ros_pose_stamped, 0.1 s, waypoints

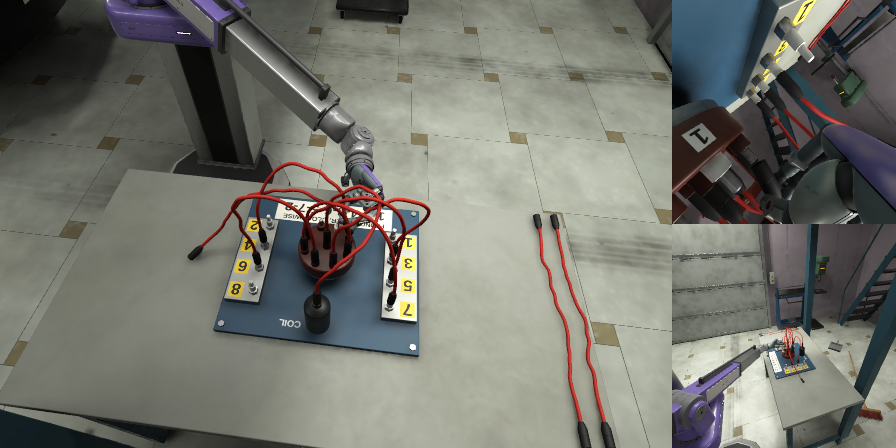R 661 627 145, 88 -46 9, 47 88 -9, 6, tips 22 36 123, 23 62 123, 7 54 122, -8 28 65, -16 31 56. Base. Camera 1147 644 823, -57 -5 -82, -12 99 2
pose: {position: {x: 0.6609, y: 0.6265, z: 0.1452}, orientation: {x: 0.133, y: 0.660, z: -0.209, w: 0.709}}
gripper: {position: 0.0064}
thumb: {thumb_x: 0.0217, thumb_y: 0.0364, thumb_z: 0.1226}
index: {index_x: 0.0232, index_y: 0.0619, index_z: 0.1227}
middle: {middle_x: 0.0071, middle_y: 0.0535, middle_z: 0.1223}
ring: {ring_x: -0.0080, ring_y: 0.0284, ring_z: 0.0646}
little: {little_x: -0.0165, little_y: 0.0306, little_z: 0.0559}
base: {forward: 0.0000, left: 0.0000, turn_left: 0.000}

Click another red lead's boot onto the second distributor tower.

pose: {position: {x: 0.6606, y: 0.6262, z: 0.1400}, orientation: {x: 0.133, y: 0.662, z: -0.209, w: 0.708}}
gripper: {position: 0.0000}
thumb: {thumb_x: 0.0183, thumb_y: 0.0632, thumb_z: 0.1098}
index: {index_x: 0.0212, index_y: 0.0463, index_z: 0.1181}
middle: {middle_x: 0.0055, middle_y: 0.0435, middle_z: 0.1171}
ring: {ring_x: -0.0082, ring_y: 0.0286, ring_z: 0.0631}
little: {little_x: -0.0160, little_y: 0.0306, little_z: 0.0569}
base: {forward: 0.0000, left: -0.0006, turn_left: 0.000}
